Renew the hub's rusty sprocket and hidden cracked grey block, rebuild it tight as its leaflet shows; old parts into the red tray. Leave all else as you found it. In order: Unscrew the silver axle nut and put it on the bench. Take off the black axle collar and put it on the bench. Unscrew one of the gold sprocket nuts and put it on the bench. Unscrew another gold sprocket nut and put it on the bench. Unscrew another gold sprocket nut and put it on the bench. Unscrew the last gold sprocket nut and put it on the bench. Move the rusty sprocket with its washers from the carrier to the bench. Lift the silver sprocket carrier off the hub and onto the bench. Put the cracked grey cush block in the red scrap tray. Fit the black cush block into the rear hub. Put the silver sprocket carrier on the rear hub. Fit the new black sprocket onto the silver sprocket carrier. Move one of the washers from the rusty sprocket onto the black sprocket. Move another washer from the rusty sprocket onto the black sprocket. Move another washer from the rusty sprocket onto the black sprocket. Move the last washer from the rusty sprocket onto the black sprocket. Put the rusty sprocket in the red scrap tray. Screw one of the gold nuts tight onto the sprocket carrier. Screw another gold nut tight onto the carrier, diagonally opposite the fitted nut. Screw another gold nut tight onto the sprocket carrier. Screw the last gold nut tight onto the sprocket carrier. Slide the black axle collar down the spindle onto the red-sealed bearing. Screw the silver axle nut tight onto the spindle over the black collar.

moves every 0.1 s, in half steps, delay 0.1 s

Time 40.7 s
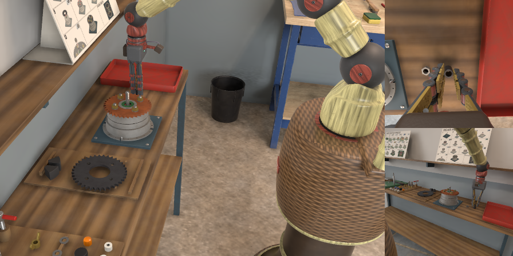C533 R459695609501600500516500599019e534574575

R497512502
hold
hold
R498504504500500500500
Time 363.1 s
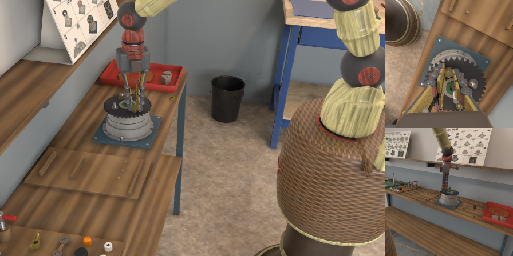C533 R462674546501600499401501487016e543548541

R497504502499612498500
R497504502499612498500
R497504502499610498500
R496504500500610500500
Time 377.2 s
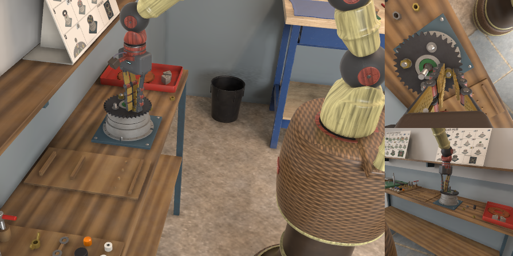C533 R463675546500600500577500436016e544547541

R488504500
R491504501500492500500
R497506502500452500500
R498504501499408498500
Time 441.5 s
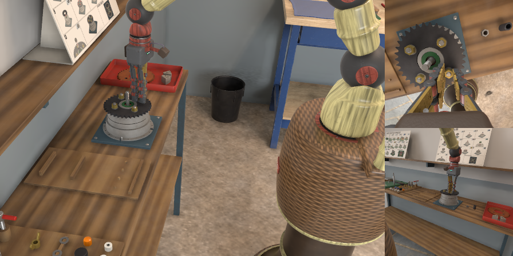C533 R466674561500600500557500582016e545548548

R494504501500610500500
R493504500500612500500
R493504500498612501500
R494504501498610501500
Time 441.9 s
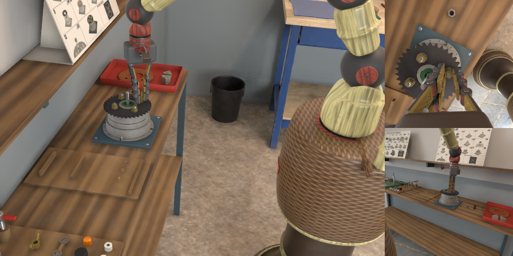C533 R465674561500600500600500502016e545548548

R494504501500610500500
R494504501500604500500
R494504501498566501500
hold
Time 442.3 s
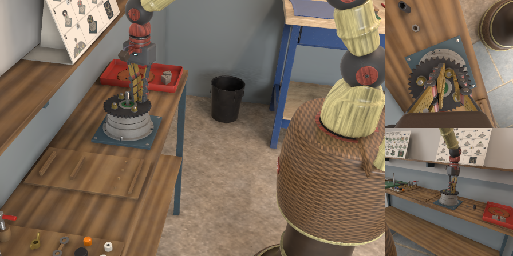C533 R465674561500600500580500440016e545548548

R494504501500504500500
hold
hold
R498504504
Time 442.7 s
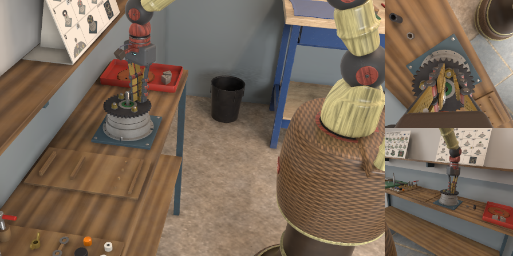C533 R465674561500600500577500436016e545549548

hold
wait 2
R497504502500500500510
R494504501500498500508
hold
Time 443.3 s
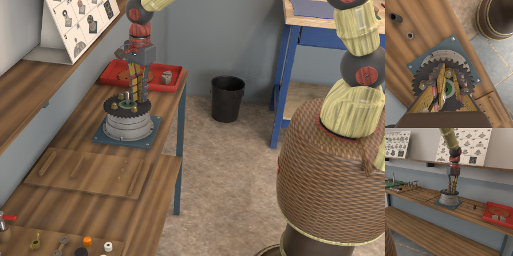C533 R465674561500600500577500436016e545548548

R494504501500492500500
R496504500500454500500
R497504502500412500500
R498504504499394498500
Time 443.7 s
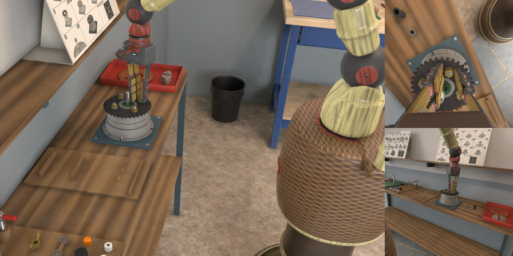C533 R465675561500600500590500457024e545548548

R498504504499390498500
R497504502500388500500
R497504502500388500500
R498504504500390500500
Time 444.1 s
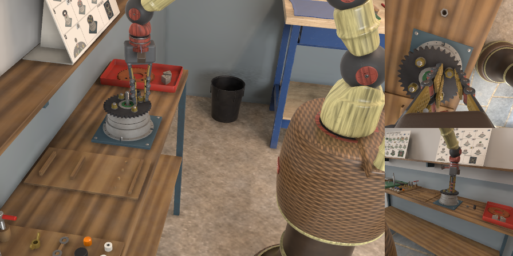C533 R465675561500600500593500538024e545548548

R498504504500390500500
R498504504500390500500
R495504503502388499500
R495504503502388499500
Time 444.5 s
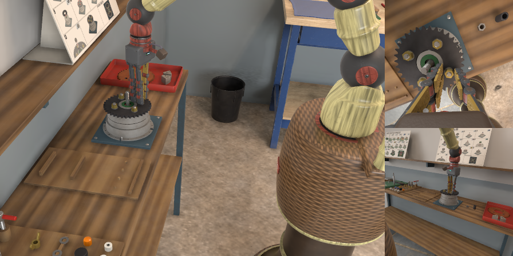C533 R465674561499600500534501594024e545548548

R495504503499390498500
R498504504499390498500
R496504505500390500500
R497504502500390500500
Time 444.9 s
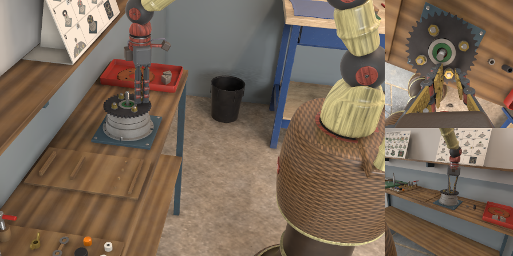C533 R465675561500600499453500588024e545548548

R497504502500388500500
R495504503500388500500
R495504503500390500500
R495504503500390500500
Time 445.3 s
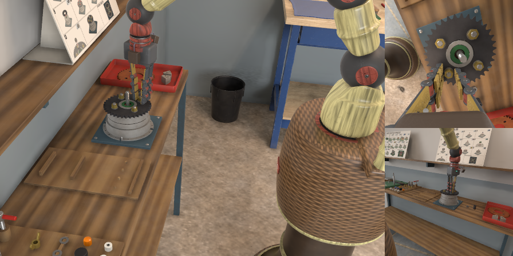C533 R465674561500600499403500524024e545548548

R495504503502396499487
R495504503502436499500
R496504500500478500500
R497504502
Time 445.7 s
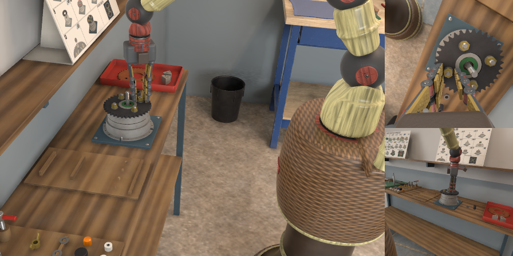C533 R465674562500600500406500465023e545548548

R498504504499508498500
R495504503499548498500
R495504503500588500500
R497504502500608500494
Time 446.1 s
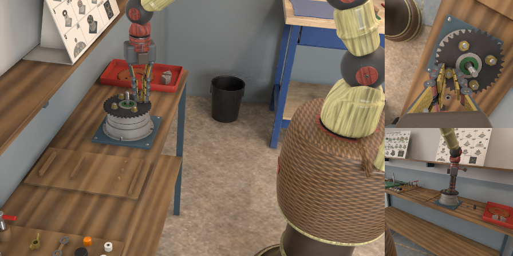C533 R465675562500600499401500488016e545549548

R497504502500612500500
R497504502500612500500
R496504500500612500500
R496504500500612500500
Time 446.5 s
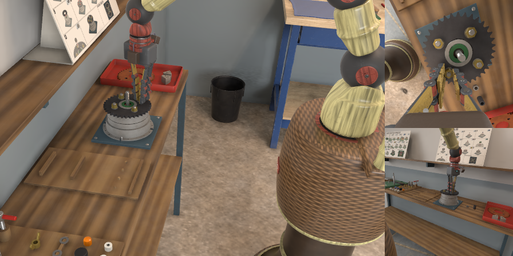C533 R465675562500600500432500573016e545548548

R496504500500610500500
R496504500500610500500
R496504500500610500500
R496504500498612501500
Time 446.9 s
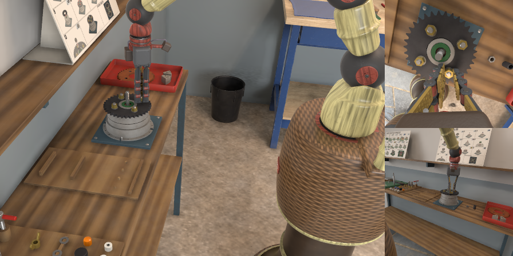C533 R466675561500600500498500600016e545548548

R496504500498612501500
R496504500500610500500
R493504500500610500500
R493504500498612501500
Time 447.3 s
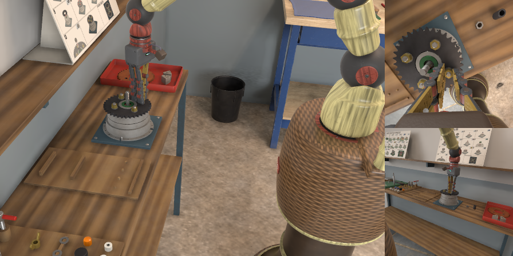C533 R465675561500600500580500561016e545548548

R494504501498612501500
R494504501500610500500
R494504501500610500500
R494504501498612501500
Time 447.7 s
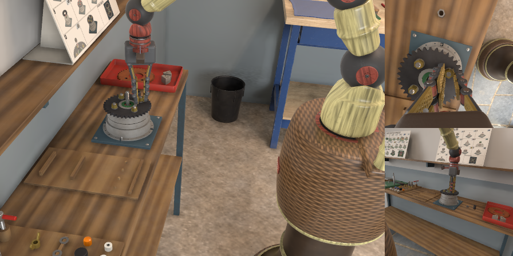C533 R465675561500600500600500492016e545549548

R492504502498604501500
R494502501500564500500
R494502501500524500500
hold
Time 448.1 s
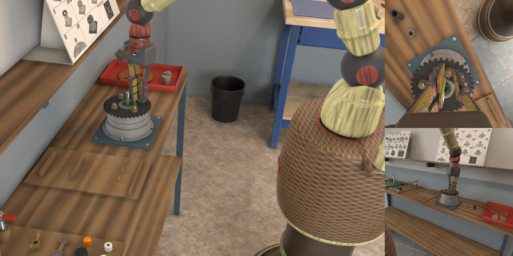C533 R465675561500600500578500437016e544549548

hold
R500502504
hold
hold
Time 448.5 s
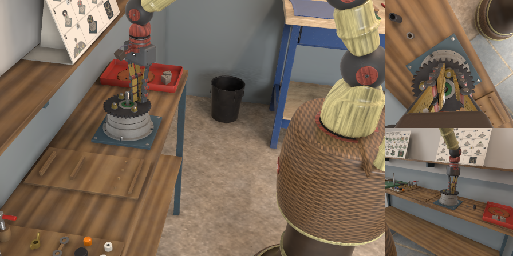C533 R465675561500600500577500436016e545548548

hold
R497502502500500500510
R494502501500498500508
hold
R494502501499492498500
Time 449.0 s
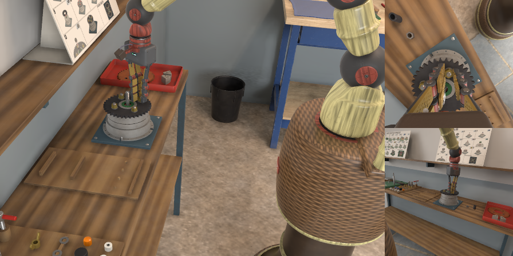C533 R465675561500600500577500436016e545548548

R494504501499454498500
R497506502502412499500
R498506504500392500500
R499504503500390500500
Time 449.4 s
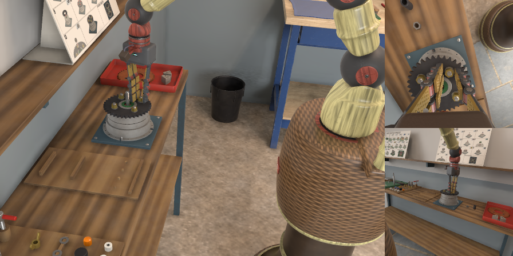C533 R465675561500600500597500476024e545548548

R498504504500390500500
R497504502500388500500
R497504502500388500500
R498504504501390497500
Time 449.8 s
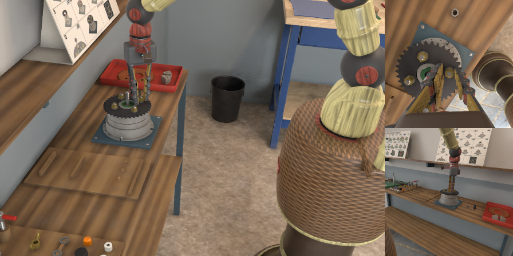C533 R465675561500600500583501556024e545548548

R498504504501390497500
R495504503500388500500
R498504504500388500500
R498504504500390500500
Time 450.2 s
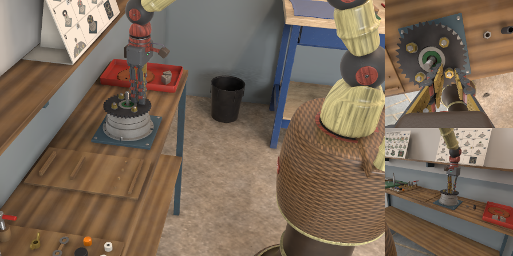C533 R465675561500600500513500599024e545548548

R495504503500390500500
R495504503499390498500
R495504503499390498500
R495504503500388500500
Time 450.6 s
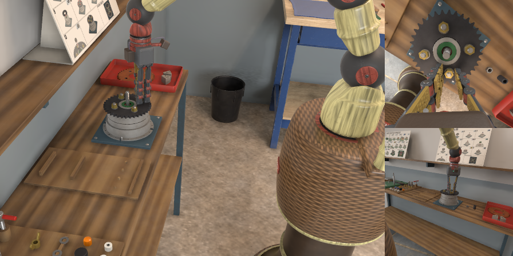C533 R465675561500600499436501577024e545548548

R495504503500388500500
R497504502500390500500
R495504503500390500500
R495504503500396500487
